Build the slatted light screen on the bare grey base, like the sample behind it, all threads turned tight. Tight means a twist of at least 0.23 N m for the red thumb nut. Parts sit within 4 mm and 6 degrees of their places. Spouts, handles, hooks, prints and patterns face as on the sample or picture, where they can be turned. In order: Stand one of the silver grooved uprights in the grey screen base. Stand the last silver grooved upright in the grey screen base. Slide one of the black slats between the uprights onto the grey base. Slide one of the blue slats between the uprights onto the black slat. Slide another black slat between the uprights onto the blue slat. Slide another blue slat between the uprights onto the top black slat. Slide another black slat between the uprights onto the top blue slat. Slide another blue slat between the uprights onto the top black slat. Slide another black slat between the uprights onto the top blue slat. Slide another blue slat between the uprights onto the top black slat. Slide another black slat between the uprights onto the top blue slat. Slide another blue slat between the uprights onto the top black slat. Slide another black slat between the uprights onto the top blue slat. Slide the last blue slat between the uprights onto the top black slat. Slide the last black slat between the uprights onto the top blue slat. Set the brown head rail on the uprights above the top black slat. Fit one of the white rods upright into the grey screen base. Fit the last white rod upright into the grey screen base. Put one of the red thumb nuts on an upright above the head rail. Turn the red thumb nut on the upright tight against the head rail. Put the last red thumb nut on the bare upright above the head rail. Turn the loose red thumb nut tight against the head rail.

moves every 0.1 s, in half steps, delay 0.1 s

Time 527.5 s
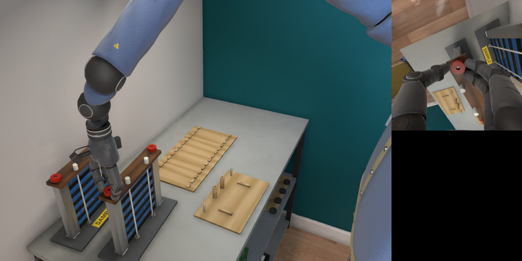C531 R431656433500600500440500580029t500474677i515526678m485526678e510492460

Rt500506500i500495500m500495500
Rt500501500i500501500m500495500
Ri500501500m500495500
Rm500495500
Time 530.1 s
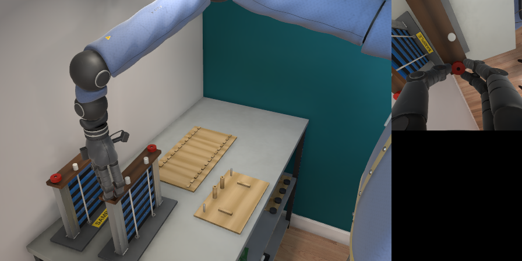C531 R430657434500600500559500420020t500479677i515523678m485519678e511529494

R508498498502600498500
R507496497502602500500
R507498497502600500500e500542512
R507498495500600500500e500536508
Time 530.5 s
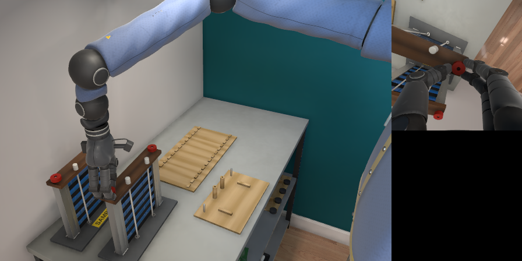C531 R430657434500600500483500401020t500479677i515523678m485520678e511537498

R507498493500600498500i500494498m500494498e499534506
R505496493500598498500
R504496491500600500500
R504496491500600500500
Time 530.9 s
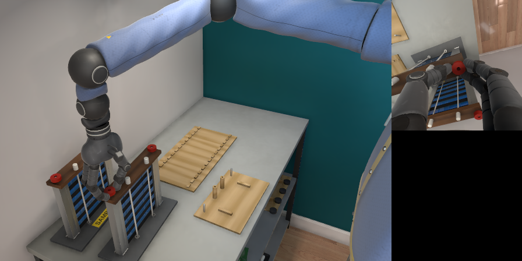C531 R431657435500600500428500431020t500479677i515523678m485520678e512544500

R504496489500598500500e498532502
R502496489500598500500e495528495
R500496490500574500500e498520498
R500496492500536500500e497514496
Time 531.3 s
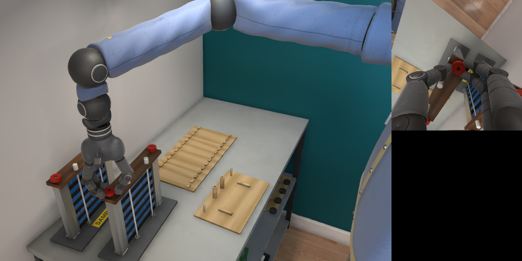C531 R431657434500600500400500504020t500479677i515523678m485520678e512550501

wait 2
Rt500507497
Rt500503499i500497499m500497499
Rt500499500i500501500m500501500
Rt500499500i500502500m500502500
Rt500498500i500503500m500503500
Rt500497500i500504500m500504500
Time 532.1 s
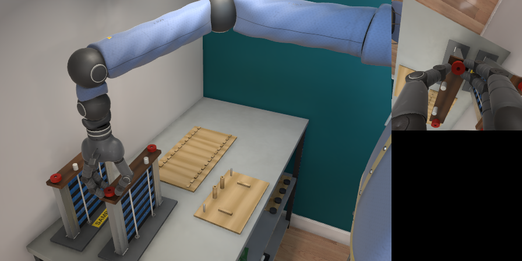C531 R431657434500600500401500513023t500477677i515525678m485521678e512552501

Rt500493500i500505500m500507500
Rt500495500i500502500m500507500
hold
Ri500499500m500502501
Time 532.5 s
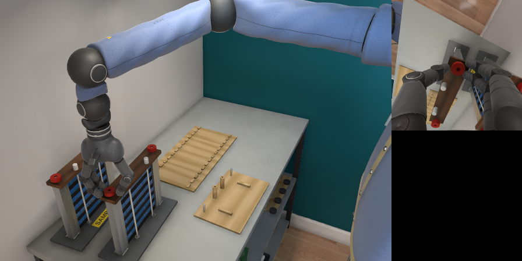C531 R431657433500600500401500513034t500471677i515529678m485527678e512551501

hold
R502494498500474500500m500499500
R502490500500434500500
R502488500500410500500
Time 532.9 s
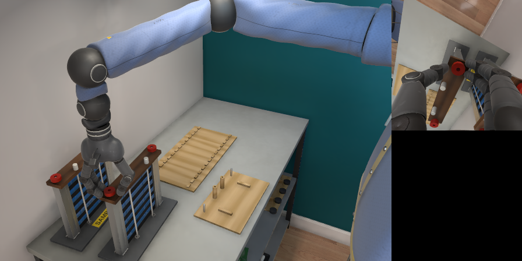C531 R431657433500600500400500506035t500471677i515528678m485529679e512551501

R502490500500404500500e499468494
R500492500500400500500e498464492
R500494498500400500500e495466487
R500496498500402500500
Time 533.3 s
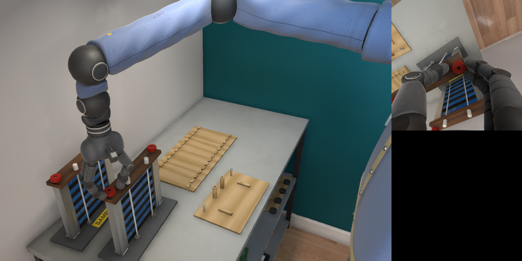C531 R431655434500600500420500440035t500471677i515528678m485528678e512544500

R500496498500402500500
R498496498500402500500
R498498498500400500500e495468483
R500498498500400500500
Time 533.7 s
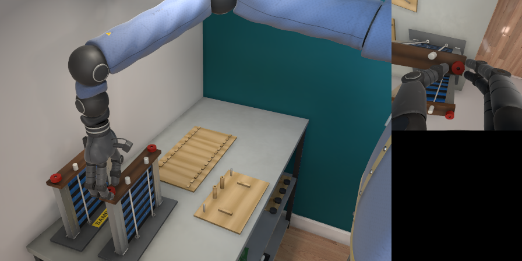C531 R431655434501600500472500404035t500471677i515528678m485528678e512537498

R499496496500398502500
R499498494500398500500e497470482
R499498496500396500500
R499498496500396500500e495464476
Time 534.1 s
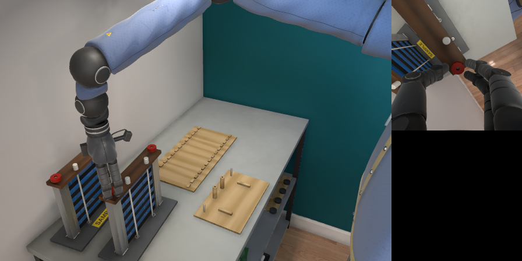C531 R430655434500600500553500415035t500471677i515528678m485528678e511529495

R499496496500398500500
R501496494500398500500e497462474
R501498494498396500500
R501496496498396500500
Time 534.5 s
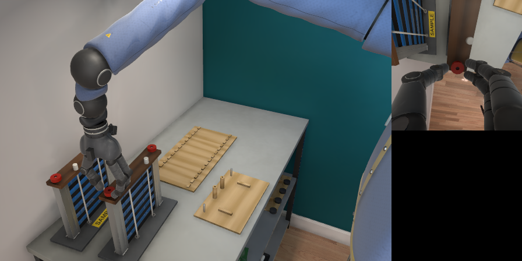C531 R430655434500600501597500476035t500471677i515528678m485528678e511521489

R503496495500394500500e498460470
R503498495500392502500
R503498493500392500500e497460462
R503498495500392500500
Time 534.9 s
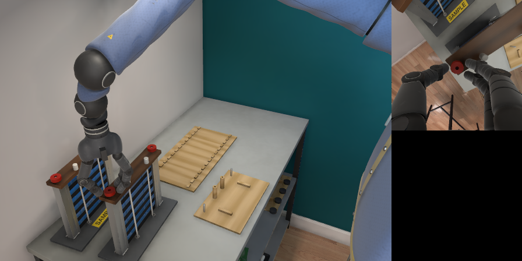C531 R430655433500600500585500552035t500471677i515528678m485528678e511511483

R503496495500394500500
R504498497498394500500e498466460
R504500497498392500500
R506504497500392500500
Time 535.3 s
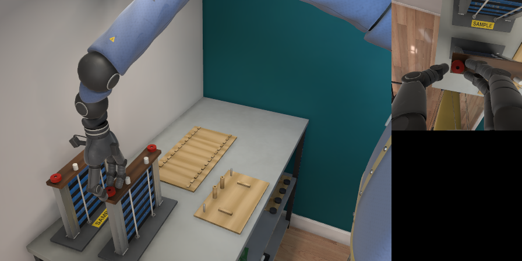C531 R430655433500600500532500595035t500471677i515528678m485528678e511502474

R506506497500392500500
R504506499500402500500
R502504500498440500500
hold
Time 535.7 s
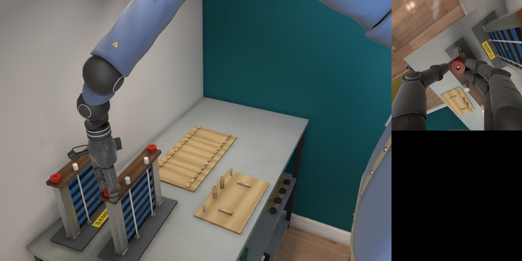C531 R431657433500600500447500585035t500471677i515528678m485528678e510495464

R502498500500498500500
hold
Rt500506500i500495500m500495500
hold
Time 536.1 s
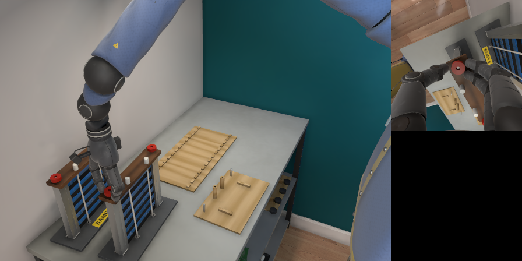C531 R431657433500600500439500579035t500471677i515528678m485528678e510495463

Rt500506500i500495500m500495500
Rt500506500i500499500m500495500
Rt500506500m500495500
Rt500501499m500495500
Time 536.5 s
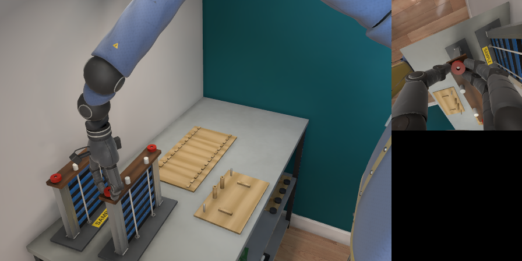C531 R431657433500600500440500580024t500477677i515525679m485522678e510495464

Rm500495500
Rt500506498i500496499m500498499
Rt500510497i500494498m500497498
hold
R499496496500510500500
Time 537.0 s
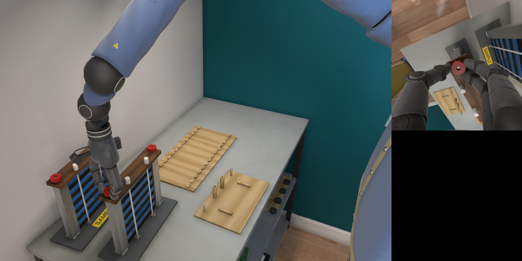C531 R431657433500600500440500580021t500479677i515524678m485520678e510495464

R497496496500550500500t500508498
R495498495500588500500m500496499
R493498495502606500500t500508497i500494498m500495498e496560566
R493496497502610502500t500510497i500493498m500494498
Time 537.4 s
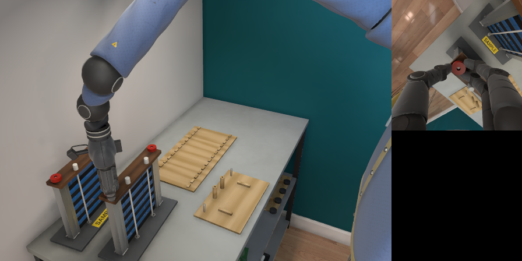C531 R431657432500600499479501598020t500479677i515524678m485520678e510499469

R494498499502610500500
R496496499502610500500
R496496501502610502500
R496496503502610502500
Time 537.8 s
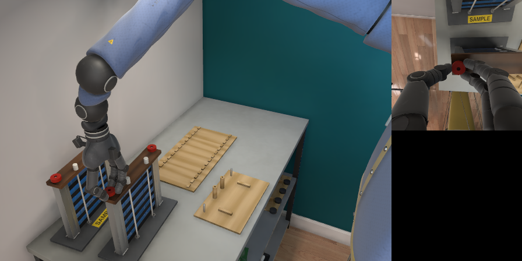C531 R430657432500600500556500583020t500480677i515524678m485520678e510510480

R496496503500608500500
R499496504500608500500e497548525
R501496504502606500500
R501496504502606500500
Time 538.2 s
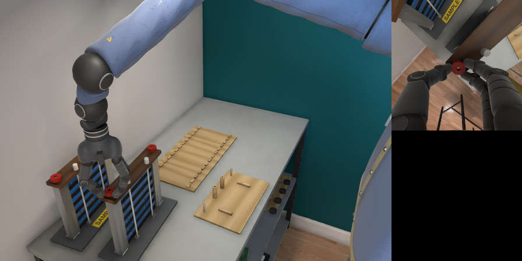C531 R430657433500600499598501518020t500479677i515524678m485520678e510520488

R503496504502602500500
R503496504502596498500e499538515
R505496503502590498500e496522503
R506496501502590500500
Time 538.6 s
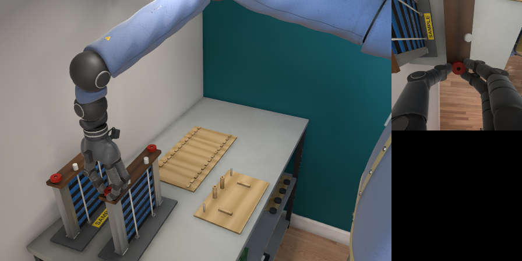C531 R429657433500600500589500455020t500480677i515524678m485520678e511528493

R506496501502598500500e498536511
R506496501500604498500
R506496499500604498500e498542511
R506496497500600498500
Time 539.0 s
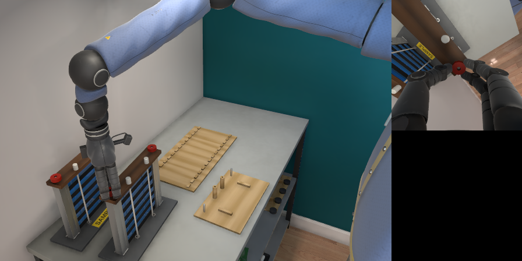C531 R430657434500600500530500405020t500480677i515524678m485520678e511534496

R505496495500600500500
R505496495500600500500e500536508
R505496493500600500500
R503496493500600500500
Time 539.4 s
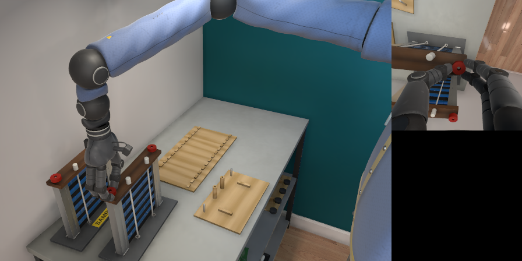C531 R431657435500600500466500406020t500480677i515524678m485520678e512542499

R502496491500598500500e498532502
R500496492500600500500
R500496492500600500500
R498494492498600500500
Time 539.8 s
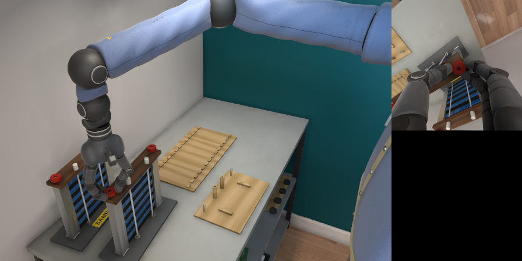C531 R431657434500600500408501461020t500480677i515524678m485520678e512548500

R498496492498596500500e500530502
R498496492500564502500
R499494494500524502500
hold
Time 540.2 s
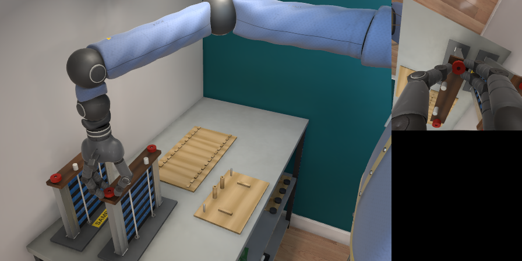C531 R432657434501600500401501514020t500480677i515524678m485520678e512554501

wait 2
Rt500507497i500494498m500495498
Rt500503499i500498499m500498499
Rt500499500i500501500m500501500
Rt500498500i500502500m500502500
R501496496t500497500i500503500m500503500
Rt500496500i500504500m500504500
